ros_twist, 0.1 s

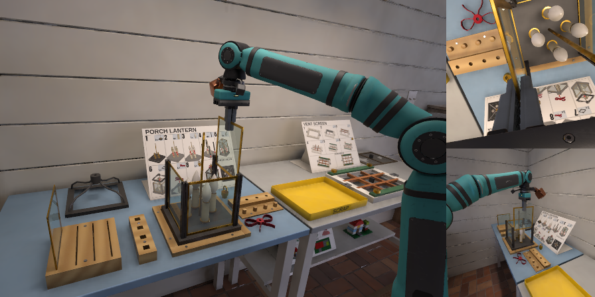R 681 134 354, 0 0 -100, 27 96 0, 3. Base. Camera 78 728 555, 69 -65 -31, -67 -74 7

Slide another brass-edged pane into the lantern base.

twist: {linear: {x: -0.006, y: -0.004, z: -0.165}, angular: {x: 0.00, y: 0.00, z: 0.00}}
gripper: {position: 0.000}
cmd_vel: {linear: {x: 0.000, y: 0.000}, angular: {z: 0.00}}
